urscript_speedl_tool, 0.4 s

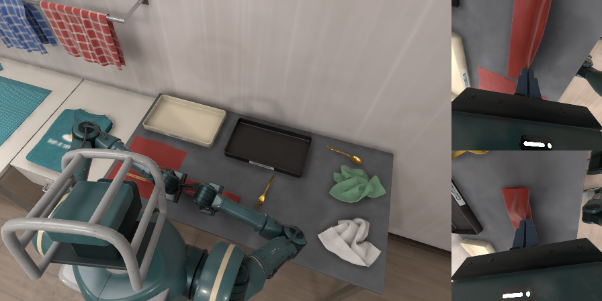R -63 1050 470, 12 94 32, -33 34 -88, 2. L -197 1050 521, 11 94 32, -32 34 -88, 2. Base. Camera 1122, -2 83 56, 100 3 0

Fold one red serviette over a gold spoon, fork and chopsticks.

speedl(in_tool([0.001, 0.062, 0.024, -0.09, 0.00, 0.00]), a=5) # right
rq_move(252) # right
speedl(in_tool([0.001, 0.062, 0.026, -0.08, -0.01, 0.00]), a=5) # left
rq_move(252) # left
set_base([0.000, 0.000, 0.000])
